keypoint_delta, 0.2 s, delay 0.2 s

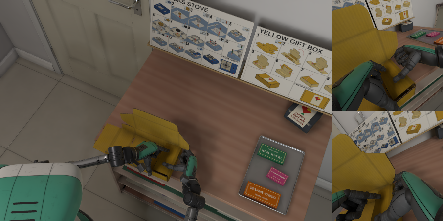R 12 1367 578, -69 38 62, 66 -5 75, 64, tips 17 -8 123, 16 97 126, 6 44 74, -10 40 66, -22 39 60. L -50 1369 548, 36 92 -15, -60 10 -80, 71, tips 15 12 123, 15 -105 124, 6 -44 75, -10 -40 66, -22 -39 59. Base. Camera 1437, -1 87 49, 100 2 0

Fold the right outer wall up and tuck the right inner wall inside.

R504504509495491490484503487t497500500i500497500m500500500r500500500l500501500 L501533502493493481498505489t500500500i500500500m500501499r500500499l500501499 B500500500
